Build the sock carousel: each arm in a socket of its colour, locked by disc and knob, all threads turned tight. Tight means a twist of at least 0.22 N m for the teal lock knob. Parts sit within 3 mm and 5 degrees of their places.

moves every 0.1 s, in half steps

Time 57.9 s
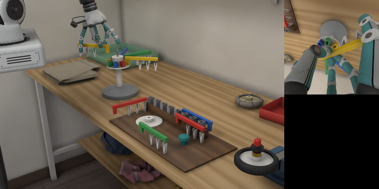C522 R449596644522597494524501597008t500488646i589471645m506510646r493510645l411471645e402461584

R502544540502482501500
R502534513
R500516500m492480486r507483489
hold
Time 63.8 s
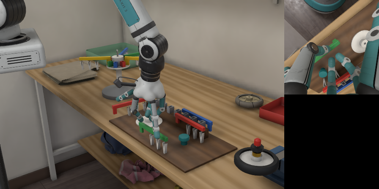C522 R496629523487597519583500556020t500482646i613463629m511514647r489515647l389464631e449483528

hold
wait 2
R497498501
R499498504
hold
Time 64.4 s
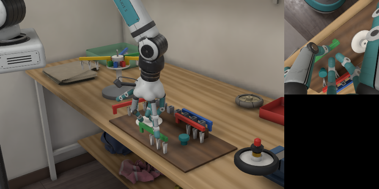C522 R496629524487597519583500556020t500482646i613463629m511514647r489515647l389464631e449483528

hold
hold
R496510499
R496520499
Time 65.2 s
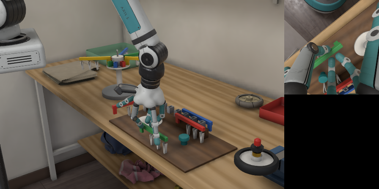C522 R495635524487597519583500556020t500482646i613463629m511514647r489515647l389464631e452487527

R498506499
hold
hold
hold
R497500501t500503500m498497500r502497500l498499498
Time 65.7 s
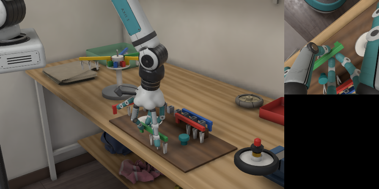C522 R495636524487597519583500556020t500482646i613463629m511514647r490515647l389464631e453488527

Rt500505500m497496500r503495500
hold
R498500499t500505500m497496500r503495499
R498502499t500501499m499499499r501498499
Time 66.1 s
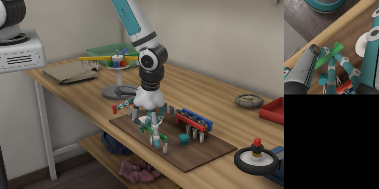C522 R495637524487597519583500556012t500486647i613463629m508511647r492511647l387463629e453488527

Rt500509495i498501501m495493495r505492495l501500501
R500502500t500518488i496501504m490486489r509486490l504501504
R498500499t500524483i494502505m487482486r512482486l507502506
R497488503i494502505m488483487l507503506
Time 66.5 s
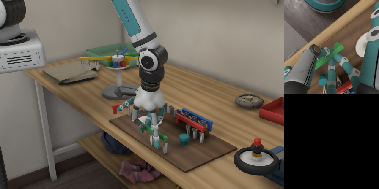C522 R495637524487597519583500556008t500488646i609465633m507510646r494510646l392465634e453489527

R494474511500502500500t500522485i494502505l506502505
R486454531500506500500i494502505m490483488l506502505
R477442551500512500500i494502504l506502505
R469436576500522500500i494502504
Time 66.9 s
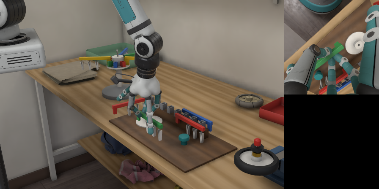C522 R492627532489597519586500550008t500488646i601467639m507510646r494510646l399467639e448481532

R462438593500530500500i494502504
R457444600500538500500t500522485i493502504m490483487
R456450604500544500500
R457454606502548501500
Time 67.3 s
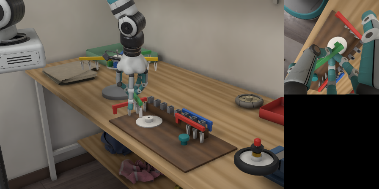C522 R483615555495598521597500522008t500488646i594469643m507510646r494510646l400468640e436468543

R457458606502550501500i495502502r510482487
R455460605502554501500
R455464607502556501500
R457468602502552501500
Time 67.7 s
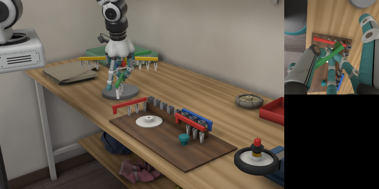C522 R474607578504598521598500482008t500488646i590471644m507510646r494510646l400468640e421460554

R461472595503550499500
R466476586503544499500
R469478576502538501500
R471480570502536501500
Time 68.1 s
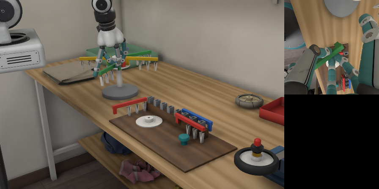C522 R467602596511598519588499452008t500488646i590471644m507510646r494510646l400468640e411456560

R471484570502536501500i499500501m491483488r509482487
R471486570502532501500
R473486569502530501500
R473486569502530501500
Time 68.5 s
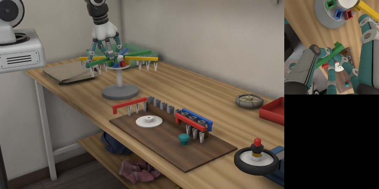C522 R461600612516597516574499432008t500488646i589471645m507510646r493510646l400468640e406455565

R470490574502530501500
R466492579500530500500
R467498577500524500500
R470504572502518501500
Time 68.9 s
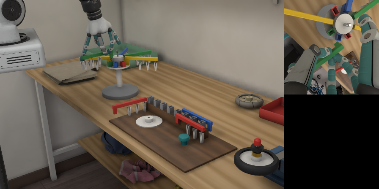C522 R454599629519597512560499420008t500488646i589471645m507510646r493510646l400468640e404457572

R480512550502512501500m492482488
R488518524
R496516507
R498506499
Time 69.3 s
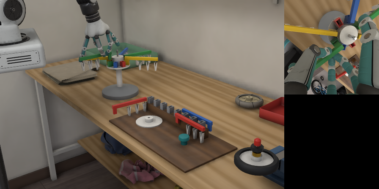C522 R452603635519597512556499417008t500488646i589471645m507510646r493510646l400468640e405459578

hold
hold
hold
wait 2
R502498494
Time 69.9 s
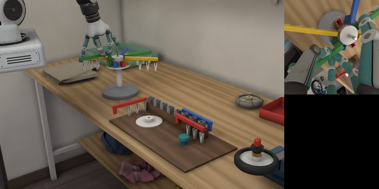C522 R452602635519597512556499417008t500488646i589471645m507510646r493510646l400468640e405459578

Rt500522484m492482488r508481487
hold
hold
hold
R497502497
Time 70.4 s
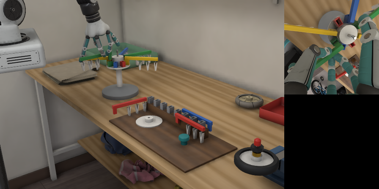C522 R453603635519597512556499417008t500488646i589471645m507509646r493509646l400468640e405459578

R497506497
R497508497501500498500
R499510497
R499510497
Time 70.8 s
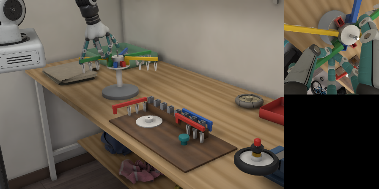C522 R452605635520597512556499417008t500488646i589471645m507509646r493509646l400468640e406460579

R499510497m493482488
R499508497
R499508497
R499510497
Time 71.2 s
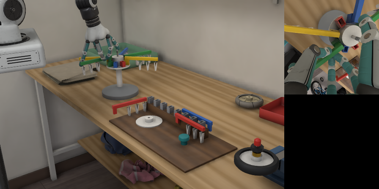C522 R452607635520597512556499417008t500488646i589471645m507509646r493509646l400468640e407461581

R499510497
R499510497
R499508497
R499506497
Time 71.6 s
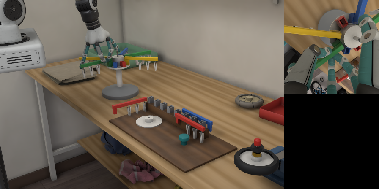C522 R452610635520597512556499417008t500488646i589471645m507509646r493509646l400468640e409462583

hold
hold
Rt500522485m492483489r508483488
Rt500511494m497491495r503491495
R499500497t500499500m500499500r500499500
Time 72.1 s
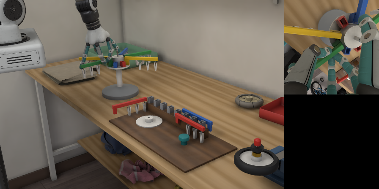C522 R452610635520597512556499417008t500487646i589471645m507510646r493510646l400468640e409462583

Rm500501500r500501500
R499498497m501501500r500501500
R499496497t500500499r499501499
R499494497t500499499m501501499
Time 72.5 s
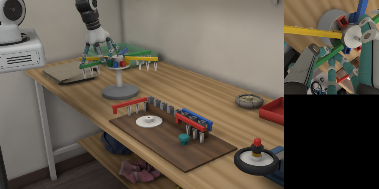C522 R452610635520597512556499417012t500485646i589471645m508511646r493511647l400468640e409462583

R499482497t500498499m502502499r498502499
R502468494r498502500
R509450484499504502500r499501500
R523440468499510502500t500499501i512496494m501501501r498502501l494498495
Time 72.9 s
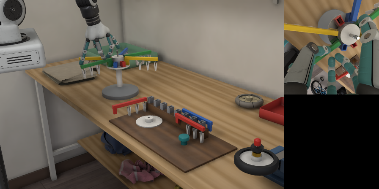C522 R453604633519597512555499417016t500483645i589471645m509513645r491513646l400468640e406459578

R545448439499520504500i513496492m501501501l490497492
R564466413496530507500t500499501i513496492m501501501l490497492
R576484403494540511500i507498494l492497493
R581498400494546513500i512496490l495498495
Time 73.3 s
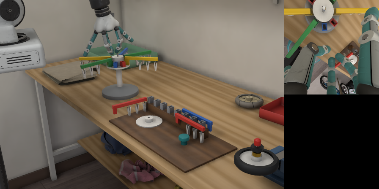C522 R466596617516599506537500407019t500482646i600468640m510514646r490514646l391465633e406456569

R580510396495552515500i513496489
R580514396497556516500l498499498
R580520396499558516500
R580524396499560516500l499500499
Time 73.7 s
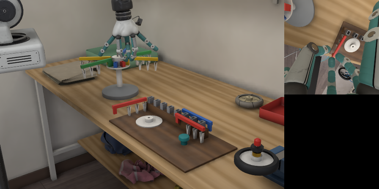C522 R483599595504600501497501400019t500482646i610464632m510514646r490514646l388463629e419460565

R580526396501562515500
R577528397503560516500i503499497
R576532396506558514500
R576536396506556513500
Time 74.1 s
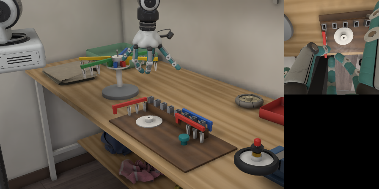C522 R500605573492600505453500412019t500482646i611464631m510514646r490514646l387464629e436469557

R575538398507552511500
R574542400508548509500
R571546403508542507500
R568550406506536506500
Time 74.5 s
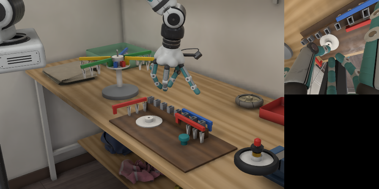C522 R516615551487598515424500435019t500482646i611464631m510514646r490514646l387464629e451482545

R560556418505526504500
R546558435502516501500
R527548461
R512532483
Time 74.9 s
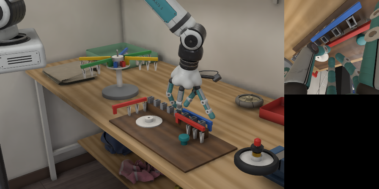C522 R527627537487597519416499446019t500482646i612464631m510514646r490514646l387464629e460497536

R503516497
hold
hold
hold
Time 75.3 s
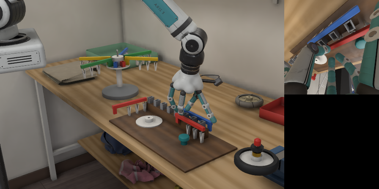C522 R528629536488597519416500446019t500482646i612464631m510514646r490514646l387464629e461499536

hold
hold
R497498503
hold
hold
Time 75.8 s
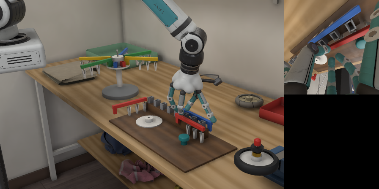C522 R528629537488598519416500446019t500482646i612464631m510514646r490514646l387464629e461498536

hold
R498508499502502501500
R498518499
R498524499
